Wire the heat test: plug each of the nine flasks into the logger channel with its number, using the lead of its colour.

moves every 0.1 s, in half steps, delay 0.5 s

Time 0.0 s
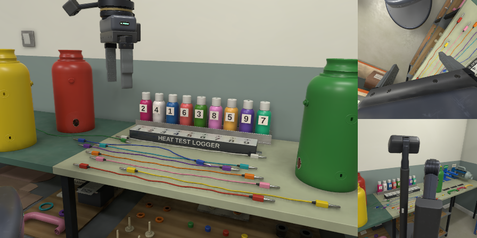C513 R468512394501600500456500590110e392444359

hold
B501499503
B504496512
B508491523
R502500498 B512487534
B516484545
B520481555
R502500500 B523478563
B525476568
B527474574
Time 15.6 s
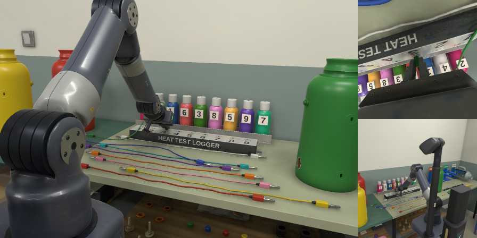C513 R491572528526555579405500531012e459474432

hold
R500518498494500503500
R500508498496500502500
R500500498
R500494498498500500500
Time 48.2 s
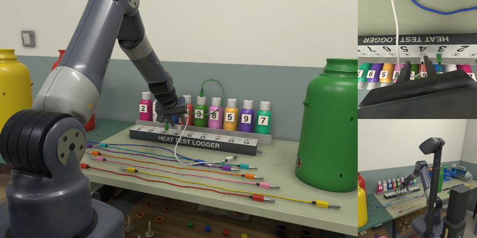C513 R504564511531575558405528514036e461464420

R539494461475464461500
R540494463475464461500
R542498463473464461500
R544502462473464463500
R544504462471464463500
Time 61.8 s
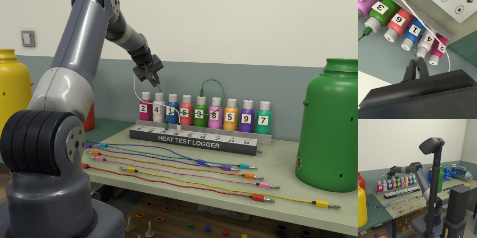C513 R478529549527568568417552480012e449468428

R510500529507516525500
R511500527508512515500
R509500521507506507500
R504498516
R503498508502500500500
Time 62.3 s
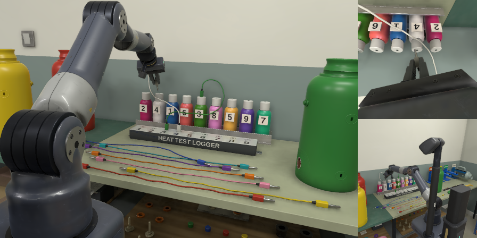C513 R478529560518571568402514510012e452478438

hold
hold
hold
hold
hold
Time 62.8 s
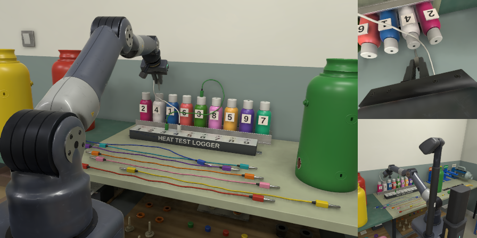C513 R480529567514570570402500520012e455486443

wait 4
R501498496
hold
hold
hold
R502504500
R502508500
R502512498
R500512498
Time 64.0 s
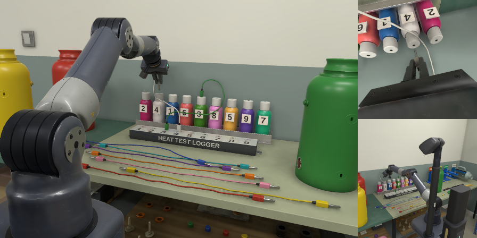C513 R481529567515569571402500520012e455486443

R500514498
R500514498
R502508498
R502508498
hold
hold
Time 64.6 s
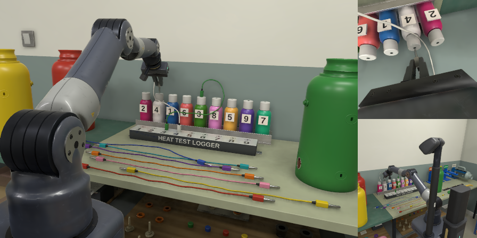C513 R481532567515569571402500520012e455487443

R502520498
R502532498498502500500
R502540500496502500500
R502538500494500501500
R502544500
R502552500
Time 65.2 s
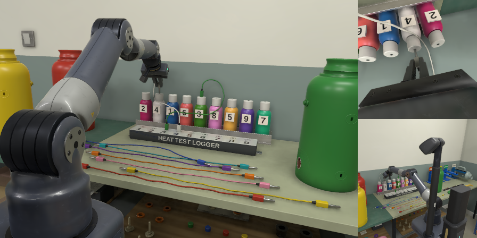C513 R481533567515569571402500520012e455486443

R502558500492500501500
R502564498
R502570498
R502576498488500501500
R502578498
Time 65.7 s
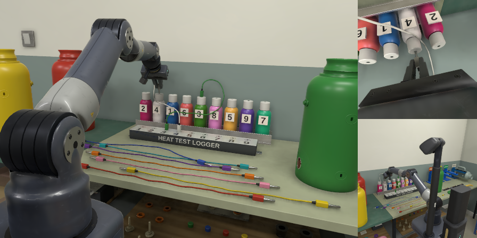C513 R481535567515568572402500520012e455487444

hold
hold
R502544498488500501500
R502514500490500501500
R502504500
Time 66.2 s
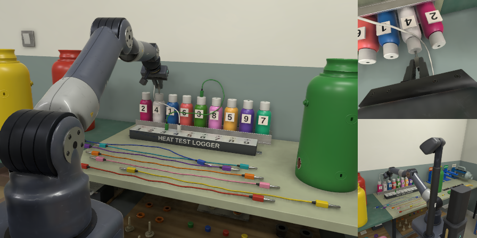C513 R481535567515567573402500520012e455486443

R502498498496500500500
hold
R501494496
hold
hold
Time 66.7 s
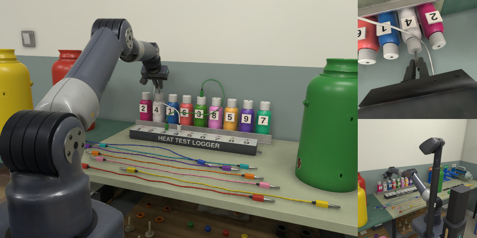C513 R481535567515569571402500520012e455487443

R502496498490502501500
R502498498482502502500
R500502496486500502500
R499506494
R501510494
R501516494
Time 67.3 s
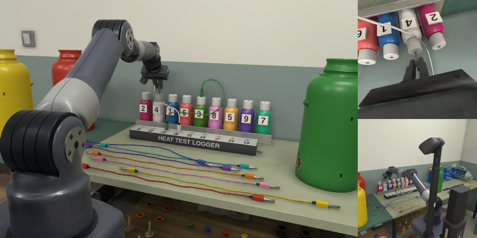C513 R481535567514570570402500520012e455487444

hold
hold
hold
R501514496494500501500
R501520496
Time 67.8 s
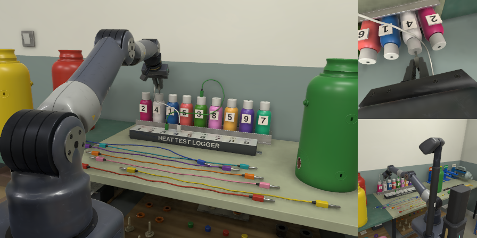C513 R481535568514575565402500520012e455493447

R501524496
R501524496496500500500
R501524496
hold
hold
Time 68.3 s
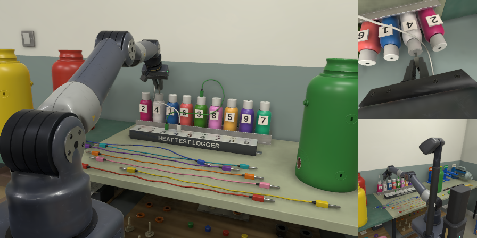C513 R481536568514575564402500520012e455494448

R501528496494500501500
R501532496
R501536496
R501542496492500501500
R501548496490500503500
R501550496
R501548496
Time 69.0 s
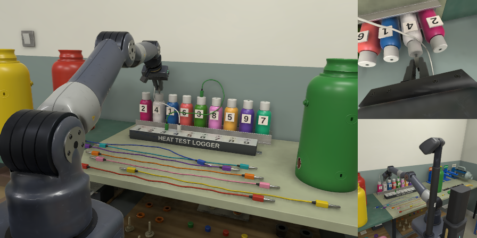C513 R481537568514575565402500520012e456495448

hold
hold
R502524498492500501500
R502508498494500501500
R502500498496500500500
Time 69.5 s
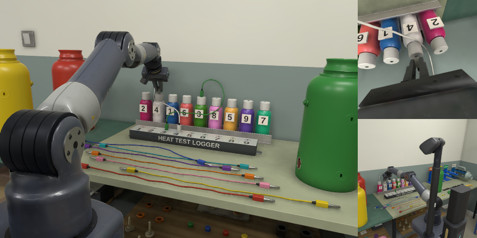C513 R481539568513575565402500520012e456495448

R502494498498500500500
hold
hold
R501502496
R501512496
R501522496
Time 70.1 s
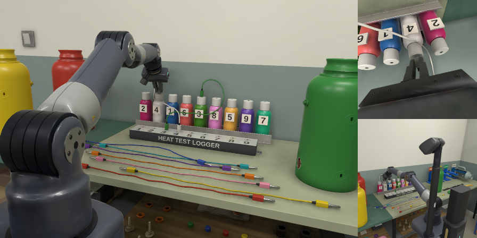C513 R481539568514575565402500520012e455494448

R501530496496500500500
R501536496494500501500
R501542496492502503500
hold
hold
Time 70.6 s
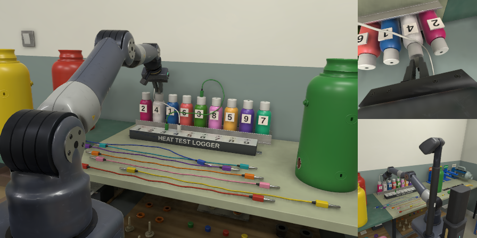C513 R481539568514575565402500520012e455494447

R502542498490500501500
hold
hold
R502524498494500503500
R502508498498500500500
R502500498
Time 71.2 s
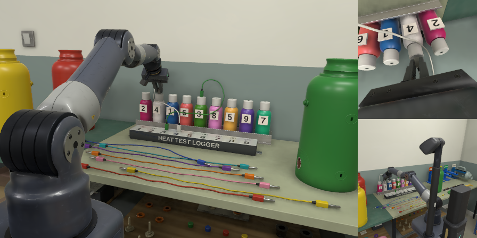C513 R481540568514574566402500520012e455493447

R502494498500500500500
hold
hold
R502496498502500500524
R502498498
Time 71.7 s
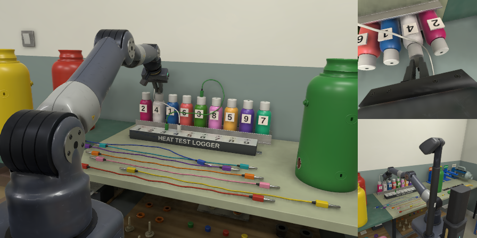C513 R481540568514574566402500520012e455493447

R501500496500500500500
R500500496
R499490490
R496480480500502502500
R487468461499504510500
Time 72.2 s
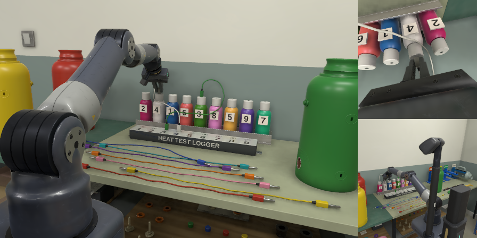C513 R481539568514574566402500520018e455493447

R475464447499510522500
R467470446498516534500
R458482453498522547500
R452492456494524551500
R444494455492522551500
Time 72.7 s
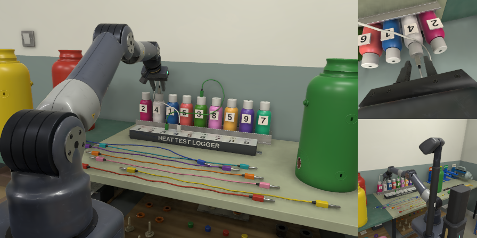C513 R480537565514575565402499521036e455490445

R438498453490522552500
R434504454488522550500
R432510456486520548500
R430514454484520548500
R428516455480520549500
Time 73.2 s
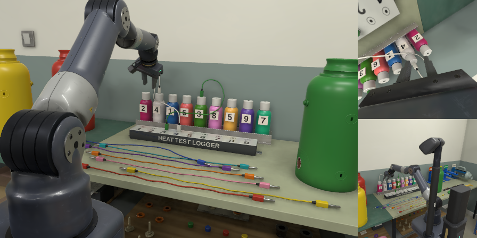C513 R467532551493578562417461540036e453473433

R426520455478520547500
R426526457477520545500
R428530459475520545500
R431534460473518544500
R433538462471518542500
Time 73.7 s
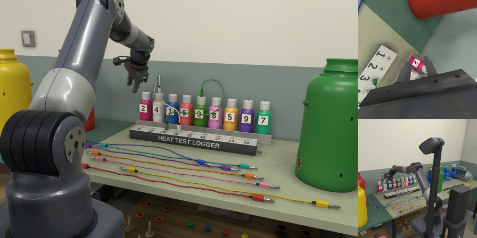C513 R451534540471577556448438559036e451468428

R435544464469520540500
R439548465467520540500
R444550469467520538500
R448552470464520537500
R452556474464520535500
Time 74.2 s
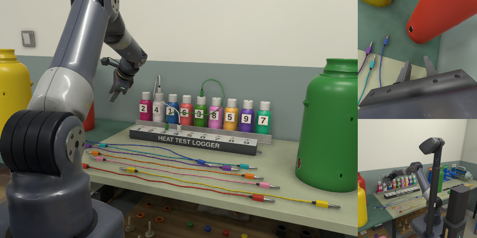C513 R431543530448572546488440579036e449466427

R459558477468520530500
R465560478471514524500
R469560480476508517500
R476554485483504510500
R484544488490500503500
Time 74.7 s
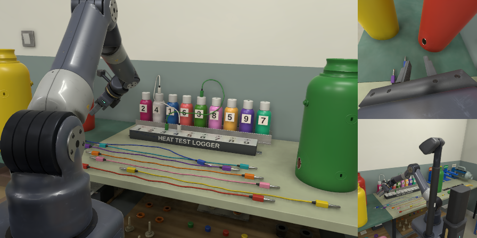C513 R415557522431563536522471593036e447471432

R491530491494498501500
R495516495
R498506496
R500500496
hold
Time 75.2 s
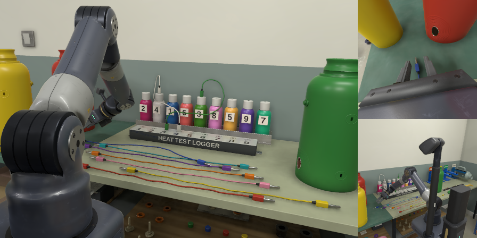C513 R406573517424558529534498594036e445480440

hold
hold
R499508494500502500487
R499520490
R499528490
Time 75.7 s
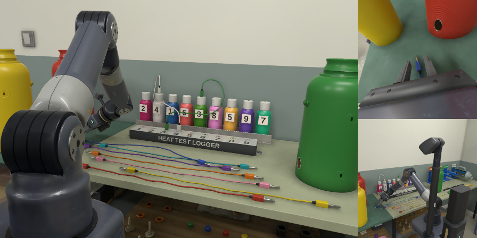C513 R405577517424559528533499594036e445482442

R500526496
R500520498
R500510498
hold
R502500498
R502498498500502500477
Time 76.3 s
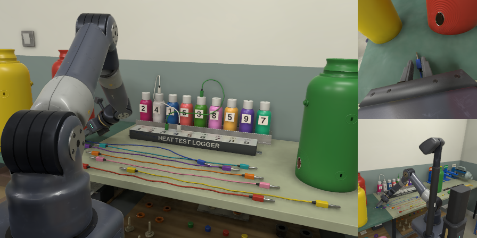C513 R404581515424559528534499594023e445484443

hold
R500498498500500500500
hold
hold
hold
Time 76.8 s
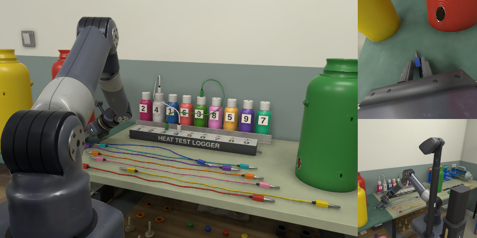C513 R404584515424559528535499594020e445486444

R502486498
R504472500502500498500
R512454502513494488500
R523444503524486479500
R531444504531480472500
R535452504532476466500
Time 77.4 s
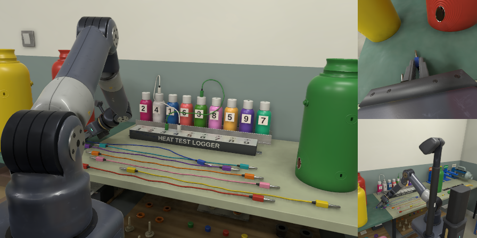C513 R404584515424559528535500594012e445486444

R539460505532476462500
R541464507533476462500
R547468508531474460500
R554468509531474458500
R556472511529474458500
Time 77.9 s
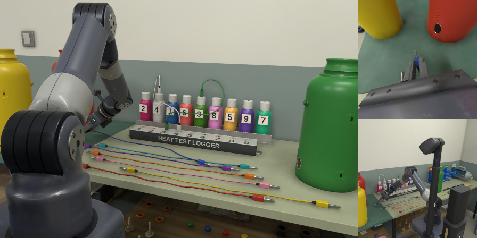C513 R410571517432566532522477595012e444475436

R560476511527474458500
R562478514525474457500
R564482514523474457500
R564486516523474457500
R565490518521472455500
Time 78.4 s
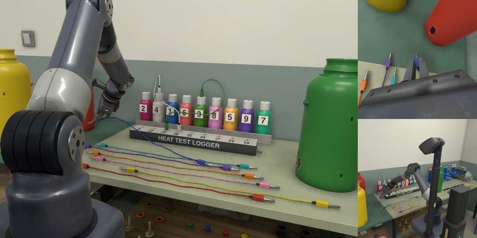C513 R421563519449577538489450586012e445468429

R563492518516472454500
R563494518516472454500
R559500519515470456500
R555504519512470454500
R551506520508470455500
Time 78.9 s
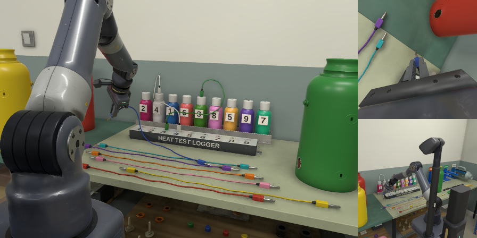C513 R438558523471584547448445565012e446464425

R545506521507470459500
R537508520505472463500
R528510517504478469500
R522512517503484477500
R518512518502490486500
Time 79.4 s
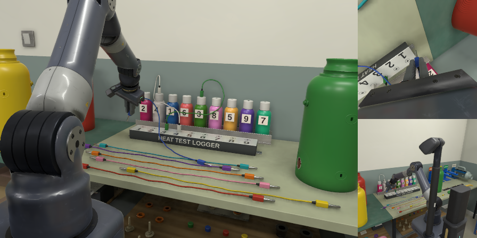C513 R454558529494584554413469539012e447465426

R512514513
R505508509502498498500
hold
hold
hold
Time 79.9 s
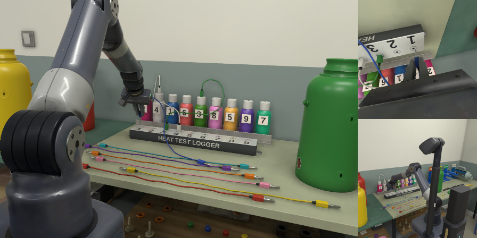C513 R463560535508581558401497517012e448469430

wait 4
R500502498
R500506498
R500510498500502502500
R500512498
R502514498
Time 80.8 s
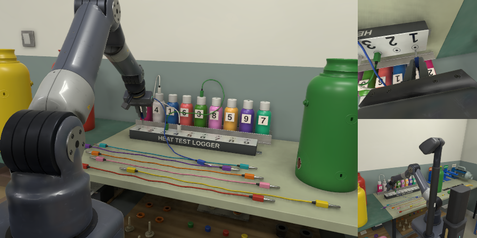C513 R464563537509581558401501514012e449471432

R501514496
R500508496
R500502498
hold
hold
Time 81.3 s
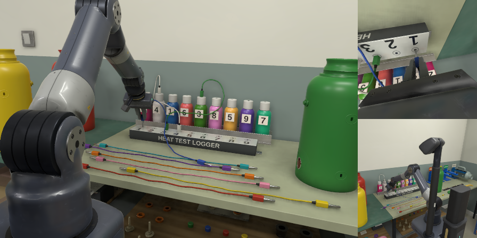C513 R464565537509581558401500515012e449472433

R502510498
R502522498
R500526496498500500500
R500524496496500500500
R500526496
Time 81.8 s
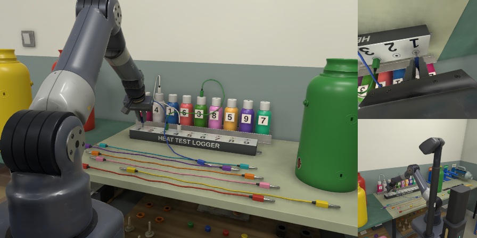C513 R464567537509581558401500515012e449473434

R500528496
R500530496494500501500
R501528496
R501528496
R501532496
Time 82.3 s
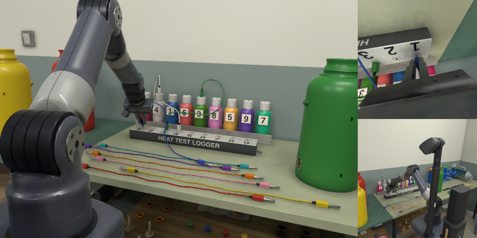C513 R464570537509580559401500515012e449474435

hold
R500532496492500501500
hold
hold
R501520496494500503500
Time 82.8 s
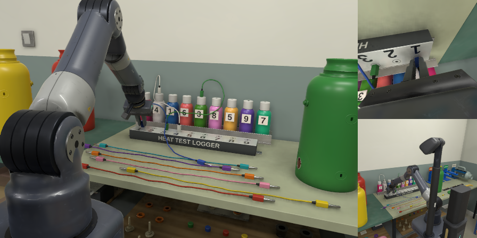C513 R464572537509580559401500515012e449476436

R501508496496500502500
R501500496498500500500
R502496498
R500494498500500500500
hold
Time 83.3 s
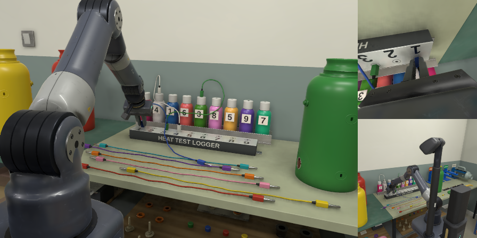C513 R464572537509580559401500515012e449476436

hold
R502496498500500500524
R501498496
R501500496
R500500496
R499490488
R499476474500498500500
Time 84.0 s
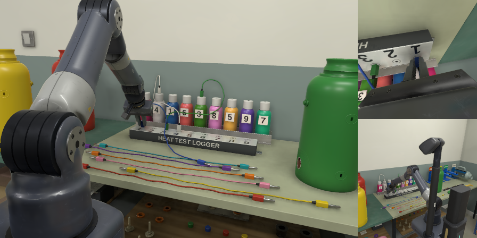C513 R464572537509581559401500515012e449475436

R502466455495492493500
R511460440488486485500
R524466431479478476500
R539476429470472468500
R551482425466470466500
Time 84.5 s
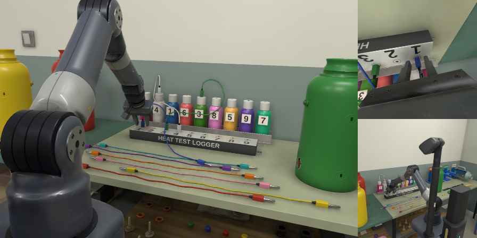C513 R464571536509581559401500515036e449474435

R561486420462472467500
R566492417460474467500
R574498414458476469500
R576502416456480473500
R578504418454480473500
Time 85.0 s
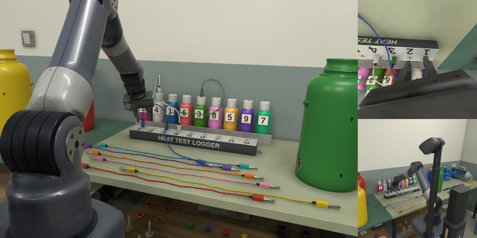C513 R469563521515586548402518497036e449465425

R577508420451482476500
R577514420449484478500
R575520424449484480500
R572522429447486482500
R565524437446488485500
